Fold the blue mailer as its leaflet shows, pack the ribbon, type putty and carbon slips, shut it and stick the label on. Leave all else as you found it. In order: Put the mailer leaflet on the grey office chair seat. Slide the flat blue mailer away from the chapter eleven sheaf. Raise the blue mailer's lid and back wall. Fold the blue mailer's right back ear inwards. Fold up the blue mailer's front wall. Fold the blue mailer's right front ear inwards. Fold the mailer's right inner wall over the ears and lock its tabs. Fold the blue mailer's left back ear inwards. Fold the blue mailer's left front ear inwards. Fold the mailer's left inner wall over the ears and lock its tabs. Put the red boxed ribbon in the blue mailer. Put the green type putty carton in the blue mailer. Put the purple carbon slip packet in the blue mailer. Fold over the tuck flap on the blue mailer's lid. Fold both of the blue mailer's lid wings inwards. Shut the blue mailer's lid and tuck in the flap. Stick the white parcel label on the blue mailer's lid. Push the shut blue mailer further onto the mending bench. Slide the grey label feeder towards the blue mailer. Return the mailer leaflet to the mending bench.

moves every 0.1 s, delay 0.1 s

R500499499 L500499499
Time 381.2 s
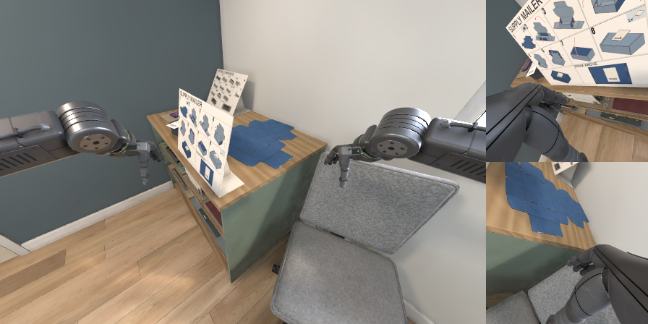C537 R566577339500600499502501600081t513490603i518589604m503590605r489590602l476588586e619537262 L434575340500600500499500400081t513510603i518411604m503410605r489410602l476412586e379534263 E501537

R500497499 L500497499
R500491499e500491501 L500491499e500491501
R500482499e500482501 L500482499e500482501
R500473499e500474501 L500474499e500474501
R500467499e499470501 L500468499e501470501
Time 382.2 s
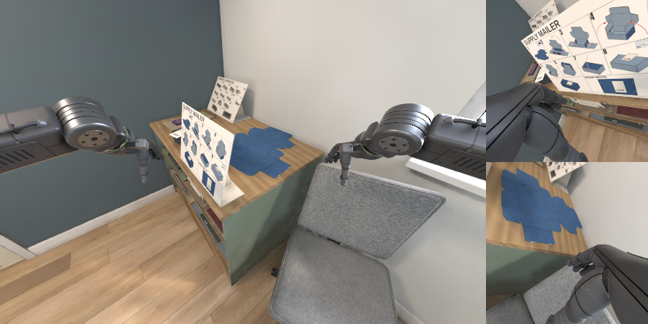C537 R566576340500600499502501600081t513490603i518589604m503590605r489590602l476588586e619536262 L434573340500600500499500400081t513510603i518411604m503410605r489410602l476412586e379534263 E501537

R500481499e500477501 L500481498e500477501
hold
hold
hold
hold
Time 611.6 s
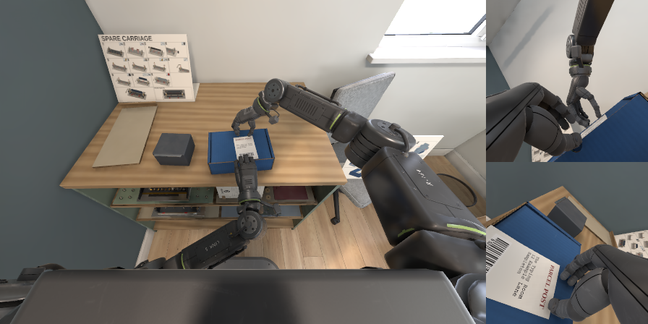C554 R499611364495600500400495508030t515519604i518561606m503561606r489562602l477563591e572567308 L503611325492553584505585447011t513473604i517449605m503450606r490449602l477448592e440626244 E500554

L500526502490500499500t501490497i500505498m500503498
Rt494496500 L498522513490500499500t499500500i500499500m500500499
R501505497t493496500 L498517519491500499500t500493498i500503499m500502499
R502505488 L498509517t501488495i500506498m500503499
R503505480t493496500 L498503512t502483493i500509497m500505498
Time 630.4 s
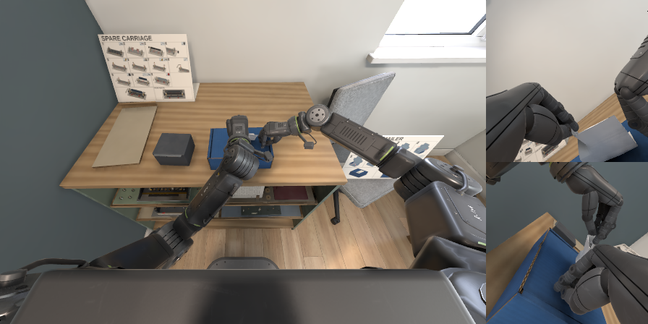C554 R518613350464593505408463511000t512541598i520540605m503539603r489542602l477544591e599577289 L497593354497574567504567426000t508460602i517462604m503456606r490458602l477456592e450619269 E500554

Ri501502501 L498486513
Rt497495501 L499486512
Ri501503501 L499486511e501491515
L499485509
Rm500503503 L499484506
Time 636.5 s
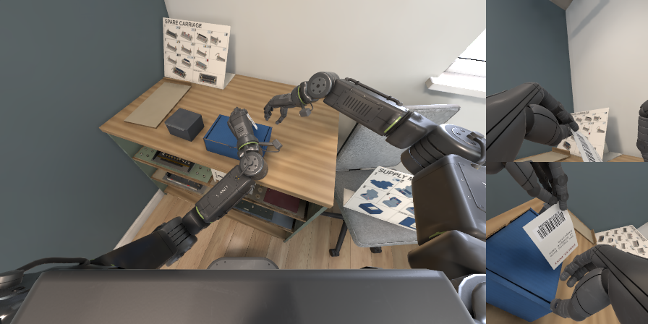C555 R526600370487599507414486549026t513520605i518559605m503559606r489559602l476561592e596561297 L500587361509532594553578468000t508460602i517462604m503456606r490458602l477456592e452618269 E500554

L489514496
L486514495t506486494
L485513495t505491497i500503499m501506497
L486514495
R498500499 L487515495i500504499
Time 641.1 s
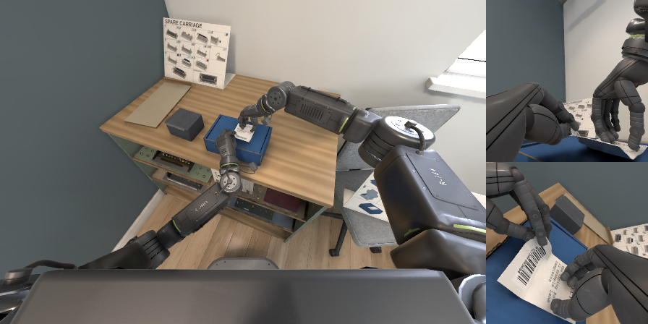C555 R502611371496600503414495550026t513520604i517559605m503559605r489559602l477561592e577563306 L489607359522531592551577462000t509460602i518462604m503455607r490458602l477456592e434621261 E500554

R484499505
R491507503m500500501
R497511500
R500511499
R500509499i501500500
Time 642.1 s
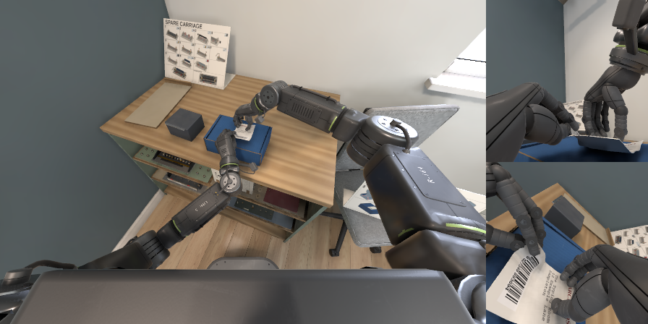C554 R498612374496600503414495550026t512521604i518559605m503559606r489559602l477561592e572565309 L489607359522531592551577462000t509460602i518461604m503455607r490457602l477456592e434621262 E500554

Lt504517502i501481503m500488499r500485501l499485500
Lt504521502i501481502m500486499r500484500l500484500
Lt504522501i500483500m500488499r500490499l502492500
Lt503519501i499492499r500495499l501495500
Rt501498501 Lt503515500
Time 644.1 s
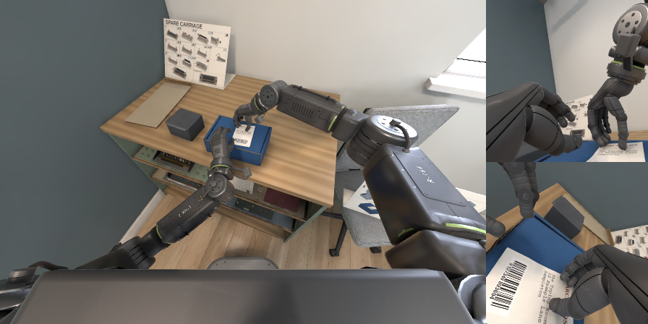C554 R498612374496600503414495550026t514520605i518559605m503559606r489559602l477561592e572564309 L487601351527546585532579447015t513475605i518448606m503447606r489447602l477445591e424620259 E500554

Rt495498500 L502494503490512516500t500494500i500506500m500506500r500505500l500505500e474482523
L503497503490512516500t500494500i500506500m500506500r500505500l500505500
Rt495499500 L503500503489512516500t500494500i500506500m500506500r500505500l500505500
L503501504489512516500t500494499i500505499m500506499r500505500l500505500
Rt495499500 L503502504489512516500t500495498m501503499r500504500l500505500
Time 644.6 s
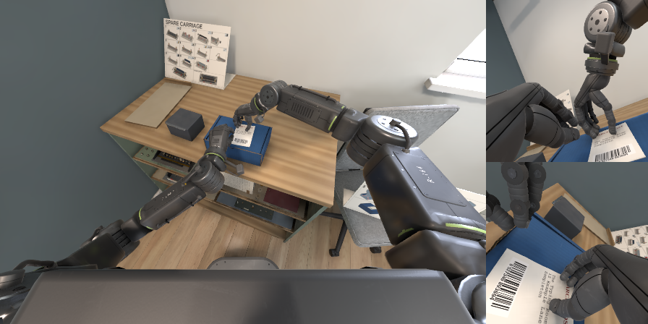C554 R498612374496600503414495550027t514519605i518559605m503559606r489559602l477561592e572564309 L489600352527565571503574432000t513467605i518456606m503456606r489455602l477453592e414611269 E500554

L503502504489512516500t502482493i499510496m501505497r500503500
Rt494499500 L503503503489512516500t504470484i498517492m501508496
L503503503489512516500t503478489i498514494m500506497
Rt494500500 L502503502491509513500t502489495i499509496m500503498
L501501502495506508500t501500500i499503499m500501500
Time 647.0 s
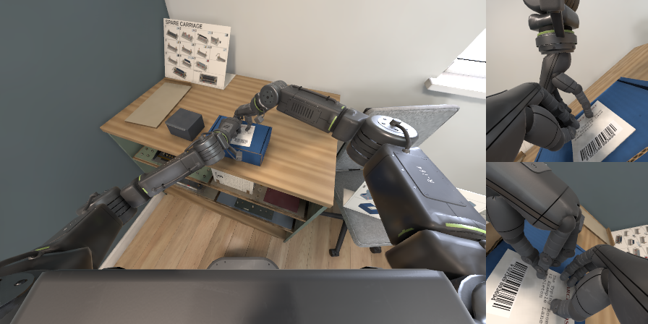C554 R498612373496600502414495550027t513520605i518559605m503559606r489559602l477561592e572564309 L494610365520582554471558423000t511464602i519460605m503459605r489458602l477456592e415601284 E500554

L500510500
L499506495
L498504491t501494497i500502499m501502499
R501509501 L497503487t502484492i499508496m501505497r500503500l500501500
L496502485t502490496i499505498m501504498r500504500l500504500
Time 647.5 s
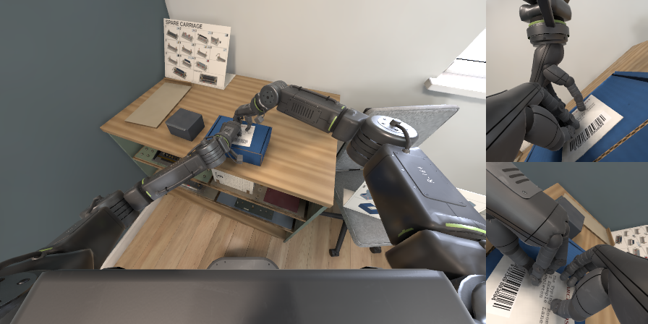C554 R498612373496600503414495550026t513520604i518559605m503559606r489559602l477561592e572565309 L494613363520581554471558424000t511462601i519460605m503458605r489458602l477456592e414603282 E500554

L496502485t501495500i498501500m500503499
L496502485t501499501i498498501
L496502485t501498500m500503499
L497501485t502498500i499501500
Rt495501499 L500495490i499503499e496498500
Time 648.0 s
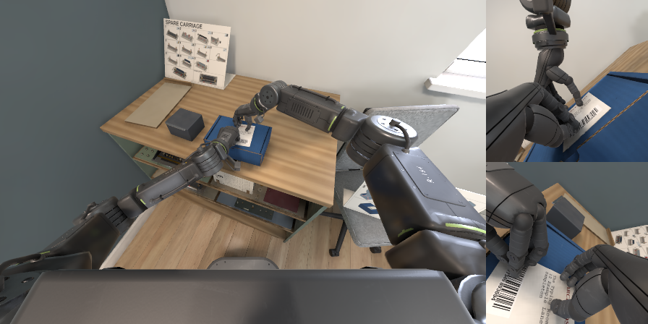C554 R498612374496600503414495550027t512519605i518559605m503559606r489559602l477561592e572565309 L492613356520581554471558424000t511460602i519459605m503457606r489462602l477460592e411604278 E500554

L505489497
L515488508t503497500i499504499r500496500l500496500
L524493516t503496499
L530497521
L530500522t503497500i499503499
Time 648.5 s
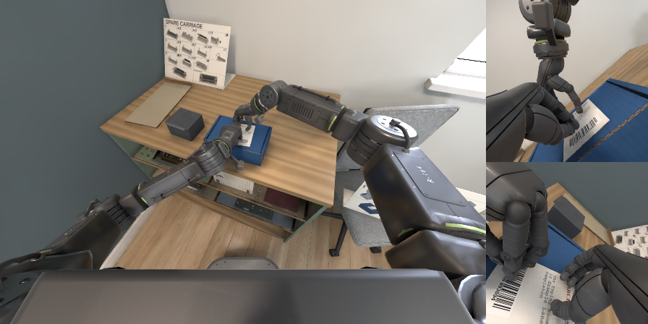C554 R498612373496600502414495550027t512519604i518559605m503559606r489559602l477561592e572564309 L497610358520582554471558423000t511460603i518459605m503457606r489459602l477457592e417603283 E500554

Rt495502501 L521504516t503492498i498506498m501504498
L510509508t503493498i498505498
L502510502t502500500i499502499m501502499
L500509500t502504501i501500500m500502499
L499506496t502503500m500502499
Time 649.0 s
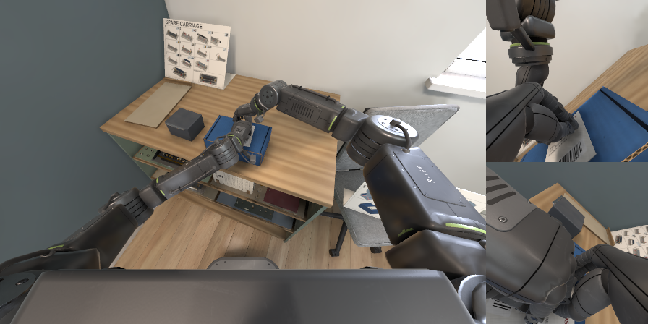C554 R498612373496600503414495550026t513520605i518559605m503559606r489559602l477561592e572564309 L504612363520582554471558424000t510460603i517458605m503457606r489458602l477456592e423604285 E500554

L498504491t501502500
L497503487t501501500e493502494
L496503485t502498499i499505498m501505498r500504500l500504500e492501494
L496503485
L496502486499500500500t502497499i499505498
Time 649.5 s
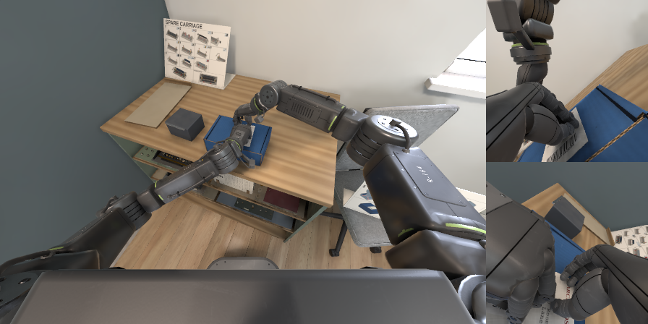C554 R498612374496600503414495550026t513520605i518559605m503559606r489559602l477561592e572564309 L503613358520581555471558424000t511459602i519459605m503456606r489460602l477458592e420605283 E500554

L496502486
Rt495501499 L496502486t503497500m501506498
L497502490
hold
hold
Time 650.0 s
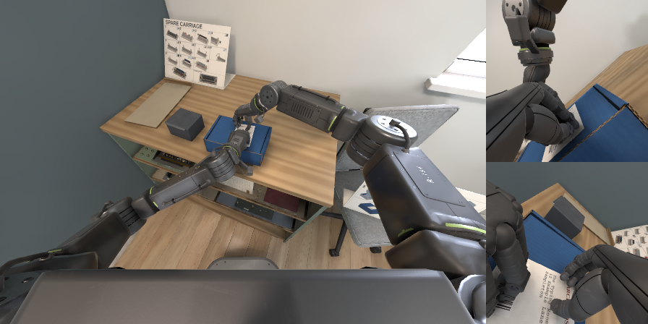C554 R498612374496600503414495550027t513520604i518559605m503559606r489559602l477561592e572565309 L502613353520582554471558424000t511459603i519459605m503456607r489462602l477460592e418606280 E500554

hold
R500500499 L500504500
R499493496500499500500 L500505500
R497491487500492500500t496501501
R496493477500486499500t501500501e507496499
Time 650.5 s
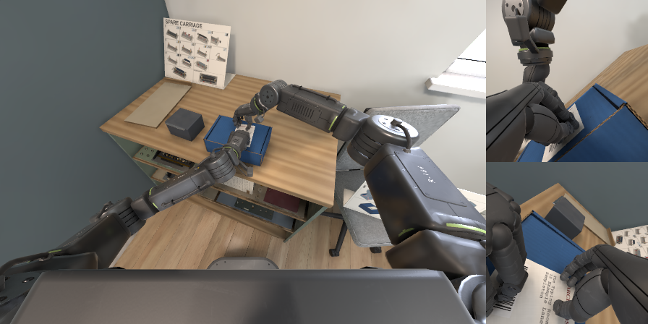C555 R498610371496600502413496548026t508521604i518559605m503559606r489559602l477561592e573564308 L502613352520581554471558424000t511459603i519459605m503456607r489462602l477460592e419606279 E500554

R497500479500487499500t504499501
R499506488t504499500
R500509496
R500509499
R501506505
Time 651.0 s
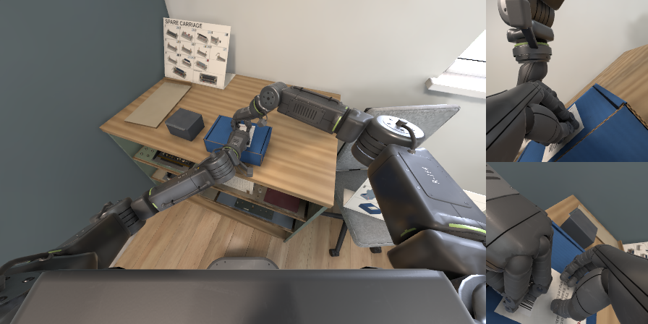C555 R497612366497600502408496538027t512519605i518559605m503559606r489559602l477561592e574564308 L502613352520581554471558424000t511459603i519459605m503456607r489462602l477460592e418607279 E500554

R503505510
R504505515 L500505500
R504505518t497501500
R505505518t495501500
R505505518t494501500
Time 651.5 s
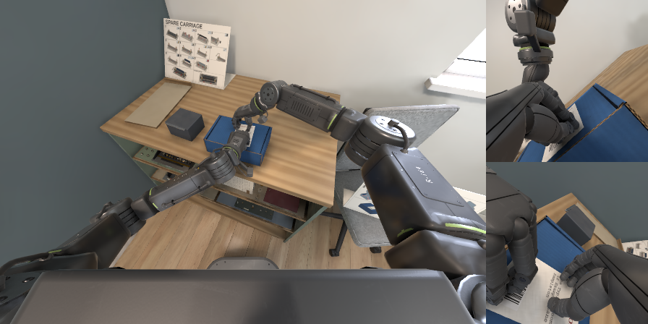C554 R498612372497600501408497538026t517520604i518559605m503559606r489559602l477561592e570565309 L502613353520581555471558424000t511459603i519459605m503455607r489462602l477460592e419607280 E500554

R505505519t493500500
R505504517
R505498511t492499500
R506492503t492498500
R506491489
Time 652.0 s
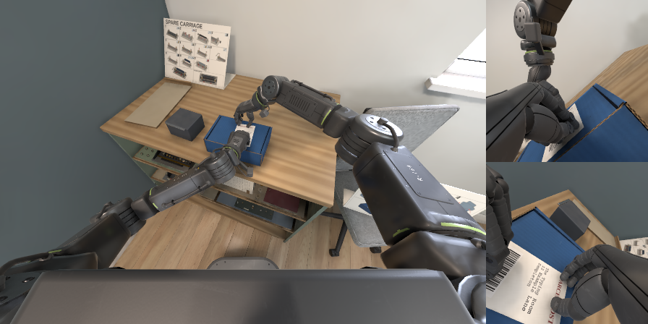C555 R500611377497600501408497538025t510521604i518559605m503559606r489559602l477561592e566564310 L502613352520581555471558424000t511459603i519459605m503456607r489462602l477460592e419607279 E500554

R505492475t501499500e528495494
R505497467t504500500e532495492
R504500466e529497491
R503504476
R502508487
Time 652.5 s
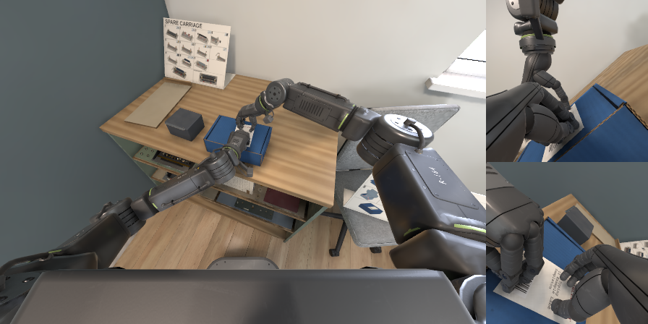C555 R502610366497600502408496538026t512520604i518559605m503559606r489559602l477561592e578563307 L502613352520581555471558424000t511459603i519459605m503456607r489462602l477460592e418607279 E500554

R501510496
R500510500
R501506505
R503504511
R504504517
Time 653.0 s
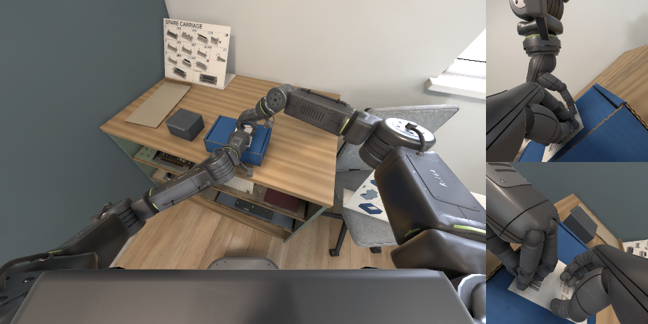C554 R502612367497600502408496538026t515520604i518559605m503559606r489559602l477561592e578565307 L501613352520581555471558424000t511459603i519459605m503455607r489462602l477460592e418607280 E500554

R505504519
R505504519t496499501
R505505520t495499501
R505504520t494499501m500501500
R505504519
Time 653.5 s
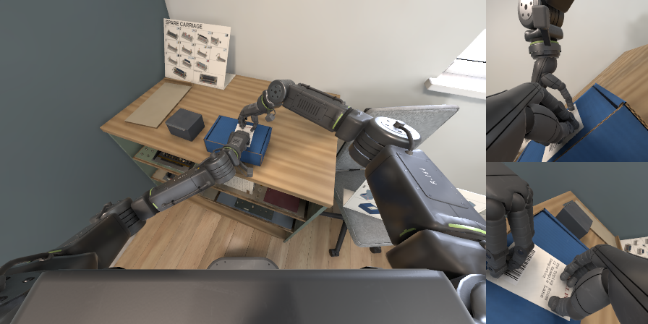C554 R504612375497600501408496538025t517521604i518559605m503559606r489559602l477561592e572565309 L502613353520581555471558424000t511459603i519459605m503455607r489462602l477460592e419607280 E500554

R505497514t492498500
R507487508t491495500i500502500m500502500r500502500l500502500
R514474501501502502500t493489500i500506500m500507500r500507500l500507500
R524464495502505504500t501492500m500506500r500506500
R535464491503507505500t504496500e544485487
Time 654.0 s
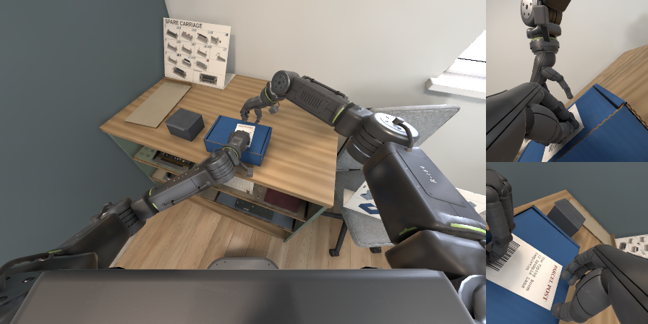C555 R509605377495600502409495540038t508513605i518564605m503564605r489565602l476567592e575562308 L502613352520581555471558424000t511459603i519459605m503456607r489462602l477460592e419607279 E500554

R543469489503507505500
R547475487502507505500
R547480487502507505500
R533487490501505504500
R517494495
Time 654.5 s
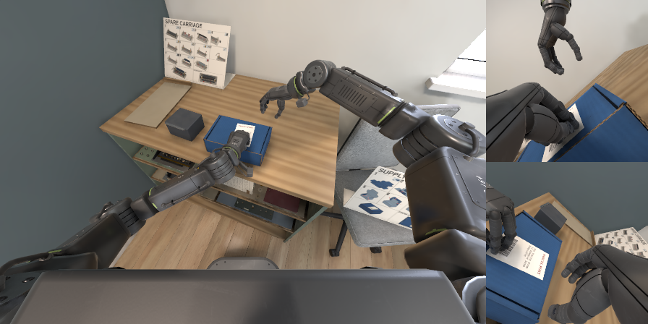C555 R527594373488599508414486549040t512513605i518565605m503565605r489566602l476568592e594559299 L501613352520581555471558424000t511459603i519459605m503455607r489462602l477460592e418607279 E500554

hold
R501500500
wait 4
R500500500
hold
hold
R500500500 L500497500
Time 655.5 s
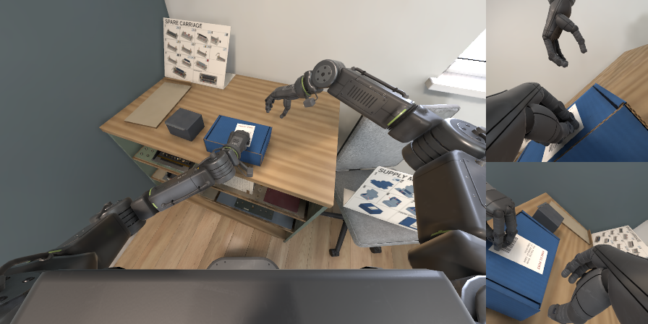C555 R528593372488599507414486550040t512513605i518565605m503565605r489566602l476568592e595559298 L502613352520581555471558424000t511459603i519459605m503455607r489462602l477460592e418607279 E500554

L498490500
L490488503
L480490505t502498499i499502499m500503497r500496500l500496500
L473495507i499503499
L472498508t503495499i499504499m500504498
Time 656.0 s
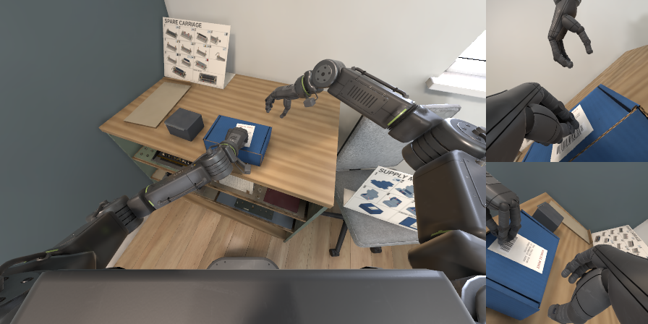C555 R528593372488599507414486550040t512513605i518565605m503565605r489566602l476568592e595559298 L497610353520582554471557423000t511459603i518459605m503456606r489460602l477458592e414604279 E500554

L480503506t503492497i499506497m501505497
L490508502t503494498i499505498m501505498e492497497
R500500499 L497511500t502502501i499500500m500503499
L499512499t502503501
Lt502503501i500499501m500502499
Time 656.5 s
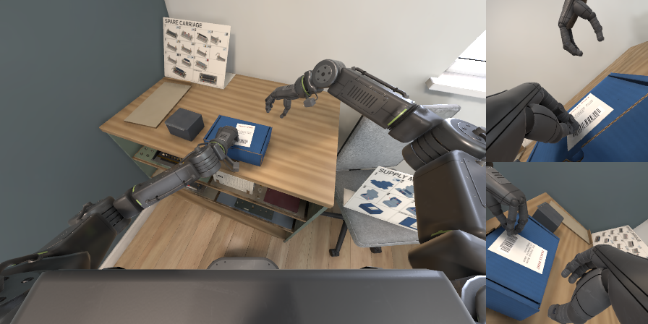C555 R528594372488599507414486550040t512513605i518565605m503565605r489566602l476568592e595559298 L491612355520582554472557423000t510460603i518459605m503456607r489458602l477456592e410603277 E500554

L500504499
L500495498t503497499i500506498m501506497r500504500l500504500
L499487495500500500500
L495483485503500499500t503498500i499503499m501505498r500499500l500501500
L492486473507501497500t502501501i499500500m500503498l500497500
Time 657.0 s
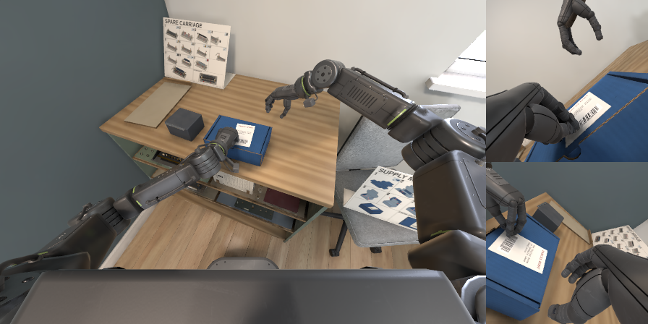C555 R528594372488599507414486550040t512513605i518565605m503565605r489566602l476568592e595559297 L491611354520582554472558424000t511459603i519460605m503456606r489461602l477459592e409603277 E500554

L489497466509501496500t502502501
L488508466510501496500t502502501i499500500m500502498
L490520472510501496500t502501501m501503499e488513460
L493528479510501496500t503498499i499502499m501503498e494514461
L498532492510501496500t503498499
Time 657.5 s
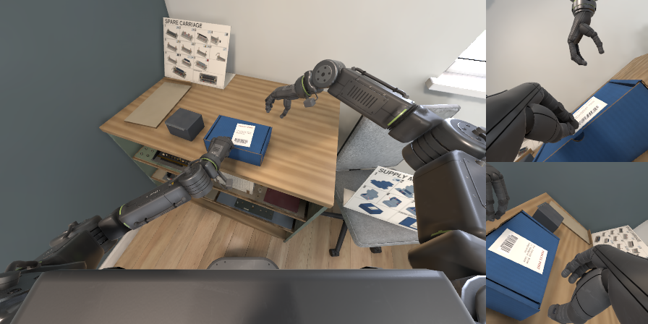C555 R528594372488599507414486550040t512513605i518565605m503565605r489566602l476568592e595559298 L487612342525572564474569432000t510460604i518458605m503456607r489458602l477456592e403608262 E500554

L502532503510502497500t502501500i500501500m500503499
L503523506507501498500t502500500m500503499
Li501501500
Lt502501500
Lm500502499
